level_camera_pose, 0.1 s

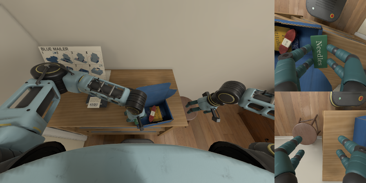R 347 512 197, 1 100 9, -100 1 -1, 79, tips 19 -48 131, 19 47 131, -19 47 131, -19 -47 131. L -11 516 158, -3 100 7, -95 -1 -31, 29, tips 19 21 130, 19 -25 131, -19 -23 130, -19 24 130. Base. Head 0 58. Camera 1426, 0 85 53, 100 0 0
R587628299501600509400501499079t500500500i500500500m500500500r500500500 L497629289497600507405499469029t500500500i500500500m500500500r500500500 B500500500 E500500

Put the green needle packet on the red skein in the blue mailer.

Rt500499500i500501500 L513629293499600508403500476014t500489497i500516496m500510497r500492498
